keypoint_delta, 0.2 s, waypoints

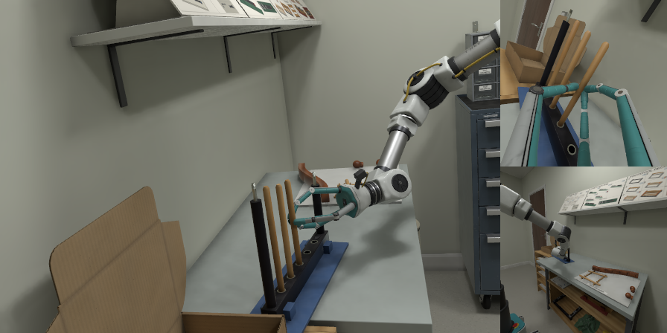R 43 402 1005, -90 1 -43, -43 3 90, 7, tips 0 -17 199, 5 4 199, -3 4 200. Base. Camera 560, -4 25 97, 99 14 0

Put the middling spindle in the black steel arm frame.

R500507500498501504502501496t500512496i487491494m514490493
